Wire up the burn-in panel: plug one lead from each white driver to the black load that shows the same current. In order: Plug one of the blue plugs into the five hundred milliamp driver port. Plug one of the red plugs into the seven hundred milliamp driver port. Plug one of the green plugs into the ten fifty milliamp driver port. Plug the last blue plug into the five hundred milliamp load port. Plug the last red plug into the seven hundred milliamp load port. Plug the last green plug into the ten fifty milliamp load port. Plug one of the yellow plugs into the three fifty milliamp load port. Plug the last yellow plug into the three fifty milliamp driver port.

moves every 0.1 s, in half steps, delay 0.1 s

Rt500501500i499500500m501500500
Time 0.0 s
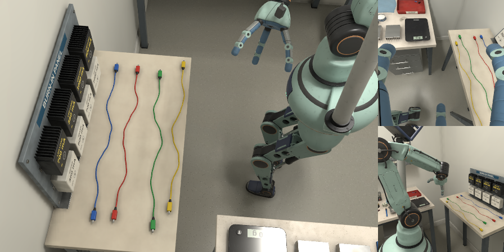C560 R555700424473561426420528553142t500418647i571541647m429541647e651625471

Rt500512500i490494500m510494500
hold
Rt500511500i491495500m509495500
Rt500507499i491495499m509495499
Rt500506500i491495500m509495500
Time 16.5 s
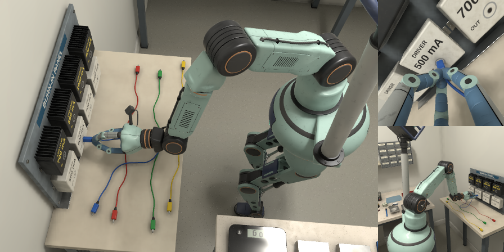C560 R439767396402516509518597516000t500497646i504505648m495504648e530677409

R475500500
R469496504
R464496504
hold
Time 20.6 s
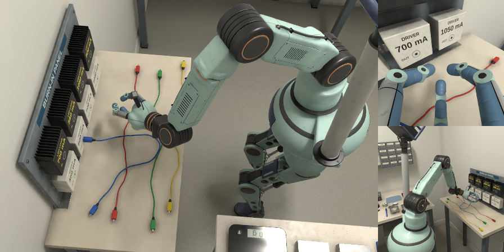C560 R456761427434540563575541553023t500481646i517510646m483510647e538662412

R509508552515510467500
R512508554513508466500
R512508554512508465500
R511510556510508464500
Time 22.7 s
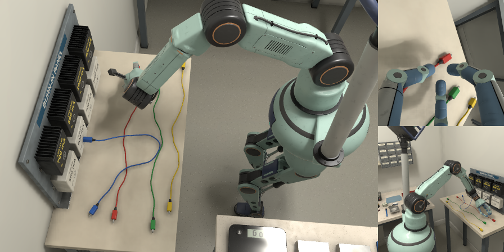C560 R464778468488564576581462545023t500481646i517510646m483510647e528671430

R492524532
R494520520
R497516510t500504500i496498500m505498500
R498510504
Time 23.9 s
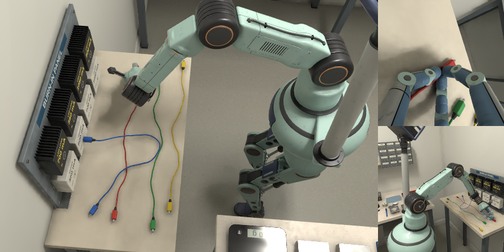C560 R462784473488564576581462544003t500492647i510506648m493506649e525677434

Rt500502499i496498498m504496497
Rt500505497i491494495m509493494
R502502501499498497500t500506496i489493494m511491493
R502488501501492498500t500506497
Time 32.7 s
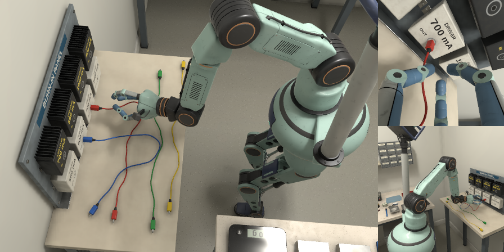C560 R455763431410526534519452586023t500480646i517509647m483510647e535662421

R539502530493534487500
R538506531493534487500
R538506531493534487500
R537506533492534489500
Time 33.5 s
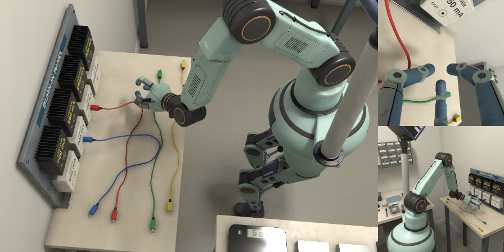C560 R471765445440545566549456575023t500480646i517509647m483510647e540657420

R534512534489532492500
R532514533488532493500
R531516532488532493500
R528522533488534493500
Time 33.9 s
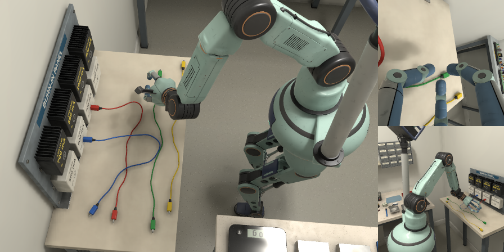C560 R479768453460555574564459565023t500480646i517509647m483510647e540656423

R523528530487532495500
R515532526488528496500
R508530520493520496500
R501524512496510498500
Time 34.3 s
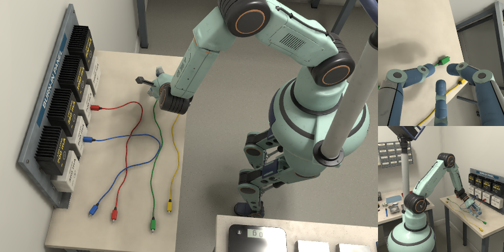C560 R485774459480563575576462553023t500480646i517509647m483510647e537658426

R500514504
hold
R500500500500500500500
hold
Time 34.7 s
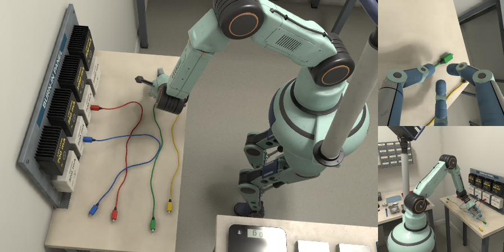C560 R485778461484564575578462550023t500480646i517509647m483510647e535661427

R499502502
R497506514
R494512528500502500500
R493518535
R495522531
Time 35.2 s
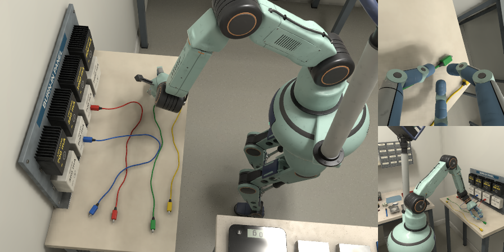C560 R484780465485564575578462549023t500480646i517509647m483510647e533663430

R497520519
R498514508t500505500i496498500m505497500
R499510502
R500508500t500505500i495498500m505497500
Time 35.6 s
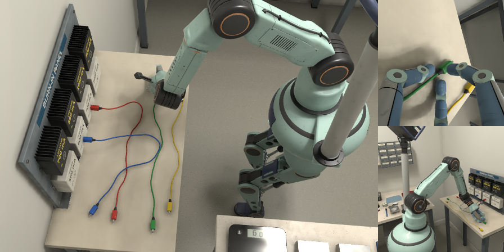C560 R484783469485564575579462549019t500483646i515509647m485509647e531665431

R500506500t500504501i495497500m505497500
R500506500t500503501i495497500m505497500
R500508500t500503501i495497500m505497500
R502508501t500504501i495497500m505496500
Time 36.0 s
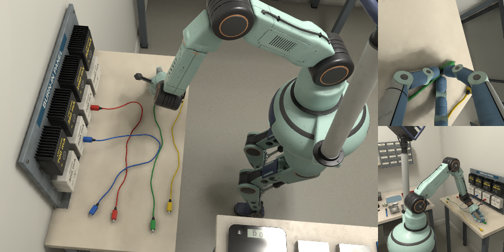C560 R483784469484564575579462549005t500490646i510506647m491506647e531666431

Rt500504500i499499499m505496499
R501508503t500505500m501498499
Rt500502499i495497497m505496497
Rt500505497i490494495m509493494
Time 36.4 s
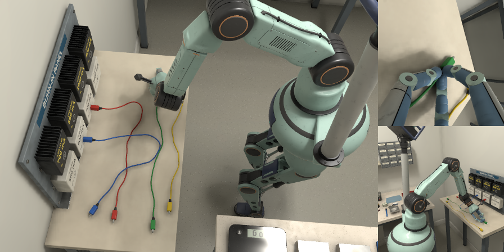C560 R483784468484564575579462549003t500493647i510506648m492506648e531666431

R503506504t500505496i489494495m511491493
R503502504500498500500t500506496i490494495m512490493
R501492503500492500500t500505497i492496496m510492494
R500480500501484498500
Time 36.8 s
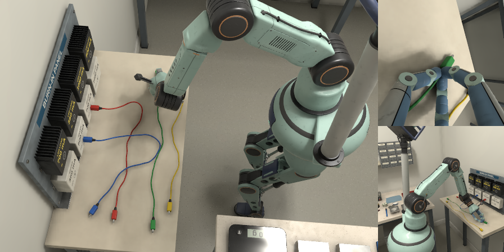C560 R484784469483564575578462550000t500492646i507503646m493506648e532665431

R496468498503474499500
R492462494504468502500
R487466491504466502500
R482470488504464502500
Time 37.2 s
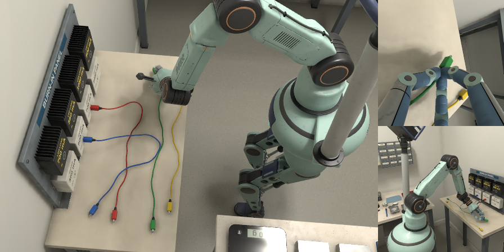C560 R482777468468562571566461564000t500492646i506503646m493505648e537658432

R477474488504464502500
R472476485504464502500
R470482484503464504500
R470486484503464504500
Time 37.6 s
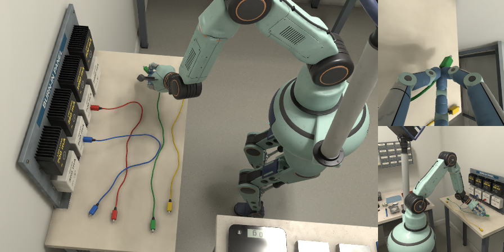C560 R476772464449560562548460578000t500492646i506503646m493505648e540653434

R468488483503464504500
R468488483503464504500
R467488485503464504500
R467490485503462504500
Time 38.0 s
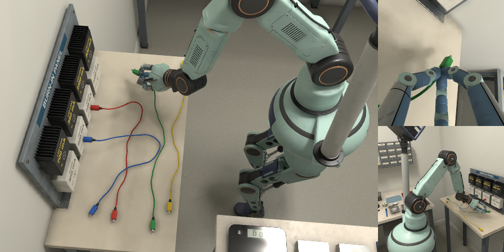C560 R468769460433557547526459587000t500492646i506503646m493505648e542652437

R467492485502464505500
R465492486502464505500
R464492487500464504500
R464494490500464504500
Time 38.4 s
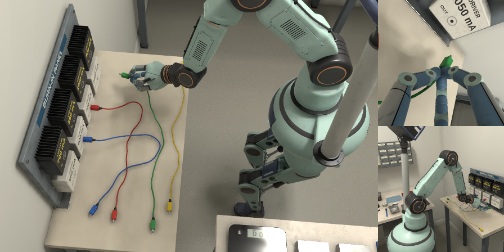C560 R461767457422554530506458591000t500492646i506503646m493505648e542652441

R464496492500466504500
R466498496501470503500
R473502499501480503500
R482504500499490502500
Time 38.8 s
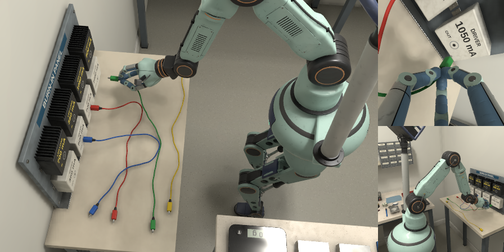C560 R452766454415552509483457589000t500492646i506503646m493505648e540654448

R491502500
R497500501500498500500
R500500500
hold
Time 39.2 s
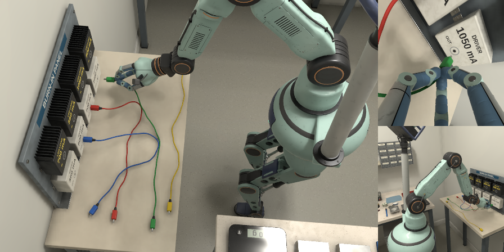C560 R451767454415552506480457588000t500492646i506503646m493505648e540654448

R496500500500502500500
R485498499500508496500
R479498498500510491500
R480498499
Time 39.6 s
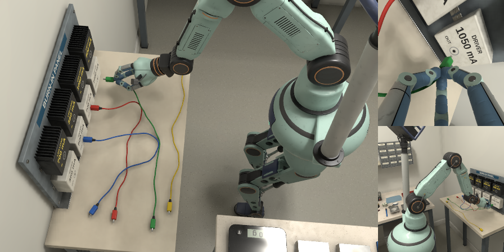C560 R449766454416554509483458589000t500492646i506503646m493505648e540654447

R486500501499502497500
R487500502
R488500501
R489500499
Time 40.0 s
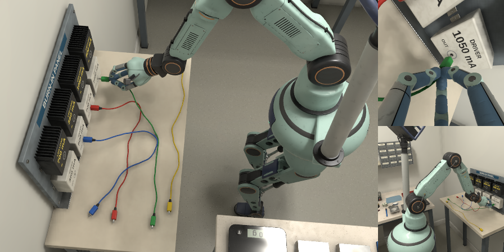C560 R445766454417555510483459589000t500492646i506503646m493505648e539655446

R491500500
R490500502
R490500502
R490500502
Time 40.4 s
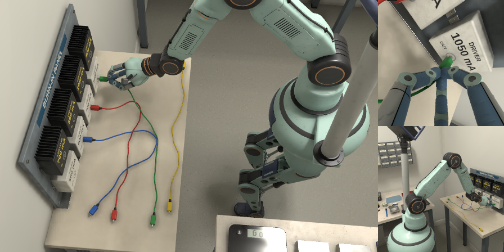C560 R444766454417556510483459589000t500492646i506503646m493505647e539656446

hold
hold
R493502501502500513500
R490504502504498527500
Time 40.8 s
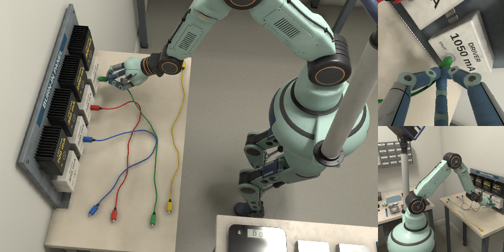C560 R444766455417555510484458589000t500492646i506503646m493505647e538656446

R488504501504496531500
R488504501504496531500
R486502501504496531500
R483504502503494533500
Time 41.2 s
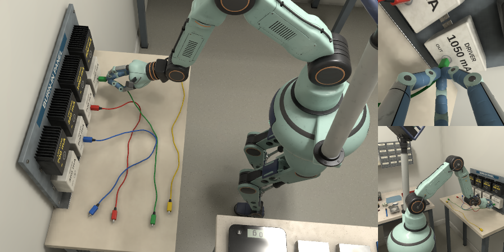C560 R444767454407536510491453588000t500492646i506503646m493505647e532664448

R483504502504494531500m509494495
R486502501502496530500t500506498
R479500500500498521500
R472498501
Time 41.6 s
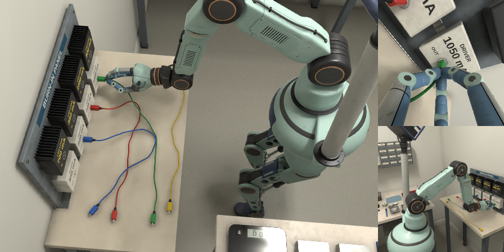C560 R443767455402516507498451587000t500492646i506503646m493505647e527673450

R468498501
R470500502t500507497i492496496m510492495
R468500501t500508496i491495495m511491494
Rt500509495i490495494m512491493
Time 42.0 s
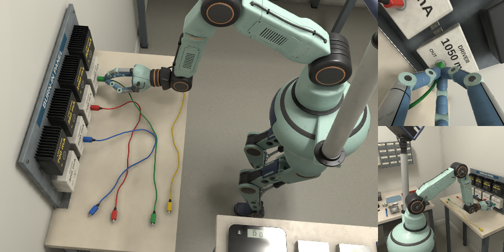C560 R442767455401515507499451587000t500492647i506503646m493506647e527674449

Rt500510495i489494493m514490492
hold
R472500501t500512494i488493492m516489491
R484500501i487493491m517488490
R496500498t500513494i486492491
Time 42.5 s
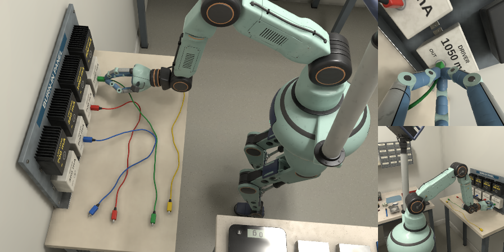C560 R442767455401515508499451587000t500492646i505503645m493506647e527674449

R501500498501498503500t500514493i485492490m519487488
R503500499
Rt500508495i491495493m512490491
Rt500497498i503502498m500498496
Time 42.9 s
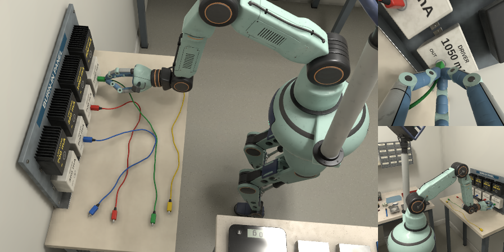C560 R442767455401514507499451587000t500492647i505503646m493506648e527674450

Rt500490500i511506501m491503499
Rt500489501i511507502m490503500
Rt500489501m489504501
Rt500496501m494502501
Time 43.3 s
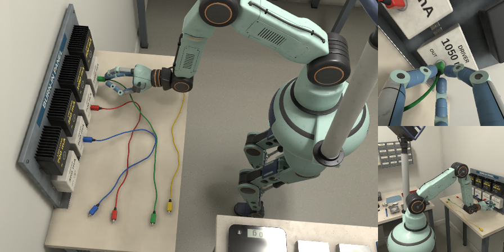C560 R442767455401514507499451587019t500481647i515508646m485509646e527674450

R500500500t500499500m498501500
Rt500501500
Rm501500500
R503500499
hold
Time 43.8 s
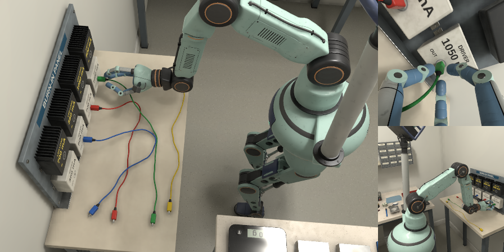C560 R443767455401514507499451587022t500481647i516509647m483510647e527674450

hold
hold
R515486492
R528472481
R531468451501496498500
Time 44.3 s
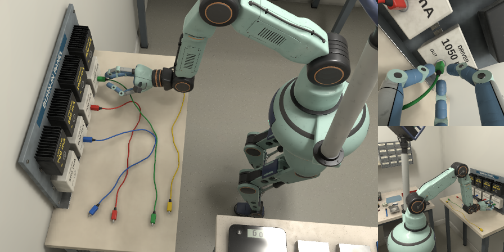C560 R445765453401514507499451587022t500481647i516509647m483510647e528670448

R525470423501490494500
R516476406500482487500
R508482404500476482500
R503486404500472482500
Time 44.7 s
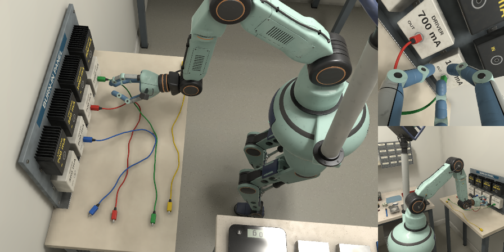C560 R450759436402520497487451586022t500481647i516510647m483510647e534661440

R500488402501470480500
R498494402504470480500
R500498402504470480500
R500502402505470482500
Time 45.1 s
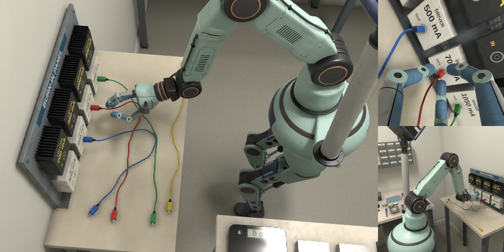C560 R450757417408533480465452581022t500481647i516510647m483510647e538655436

R500506402505470482500
R499512404508470481500
R497518403508470481500
R498522406509470482500
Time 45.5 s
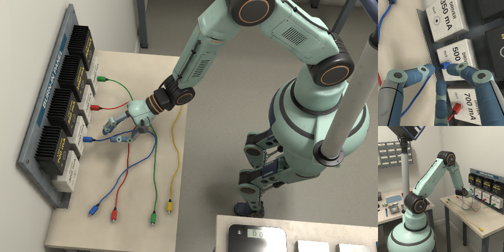C560 R450760392421548460440455566022t500481647i516510647m483510647e540654428

R498524406511470483500
R498528406511470483500
R494532409510472485500
R491544418507480490500
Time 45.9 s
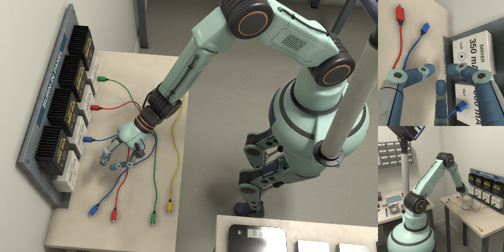C560 R450766370438560449422459547022t500481647i516510647m483510647e537660421

R491552432506488494500
R493546458
R495534479
R497520494
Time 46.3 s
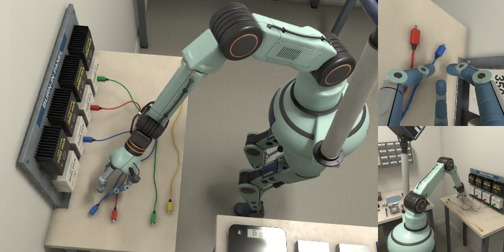C560 R449776358445565447417461539022t500481647i516510647m483510647e533669415

hold
hold
hold
hold
R490504488
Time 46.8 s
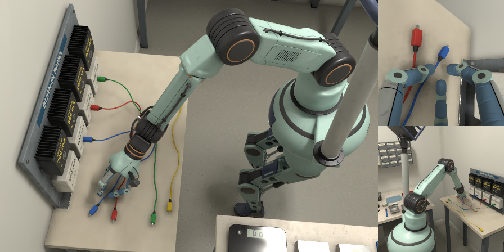C560 R448778357445564447417461540022t500481647i516510647m483510647e532669414

R481512476
R478518473498502499500
R482520475
R489516483
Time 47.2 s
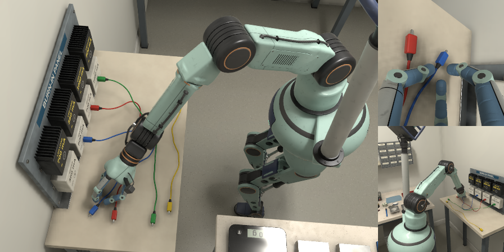C560 R444781352445564447417462540022t500481647i516510647m483510647e530675411

R495514493t500505500i495497500m504497500
R498510499
R499508502t500505500m504497500
R499506502t500505500i495497500m505497500
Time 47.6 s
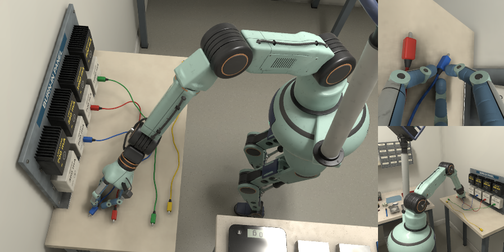C560 R444783351445564447417462540014t500485647i513507647m486508647e529677410

R500506500t500505500i495497500m505498500
R500506500t500504500i495497499m505498500
R500506500t500504500i494497499m505497500
Rt500504500i499499499
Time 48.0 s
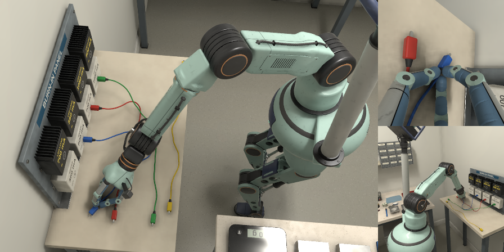C560 R444784351445564447417462540005t500490646i509505647m491506647e529678410

Rt500505500m505496499
R498506499t500506500m506496499
Rt500503499i495497498m505497498
Rt500506496i490494495m509493494
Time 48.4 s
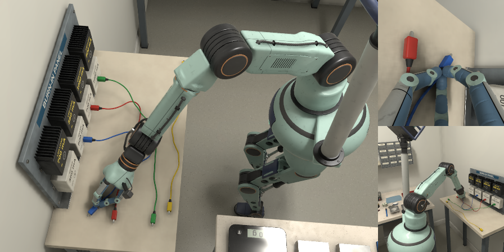C560 R444784351445564447417462540002t500493648i509505647m492506649e529678410

R499500502t500507496i489493495m511492493
R500482504500502500500
R501458514500508500500t500508496
R507436538499514502500t500509496i491495495m512492493
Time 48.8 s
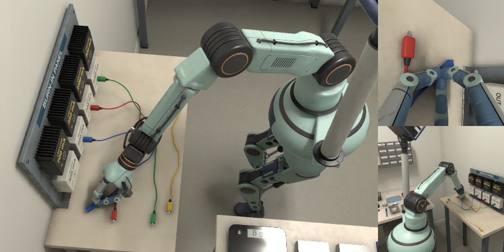C560 R443781352444564447418462542000t500493647i506503647m493505648e530676411

R512430563498518504500t500510495i490494494m513491492
R513440582498522504500t500511494i489493493m514491491
R513454586499522502500i488493492m515490490
R512462588498520504500t500512493i489493493m516490490
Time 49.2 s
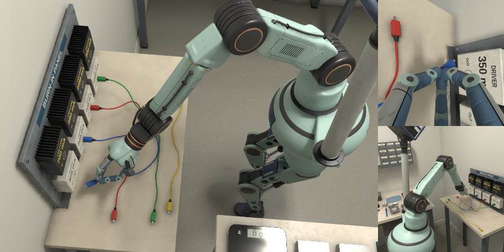C560 R446768367435562455425461554000t500493648i503503645m493505648e536663417

R514464593498520504500t500514492i488493492m517489489
R514464593498522504500t500515492i488493492m518489488
R512464592498522504500t500516491i487492491m519488487
R513464591499522502500i486492491m520488486
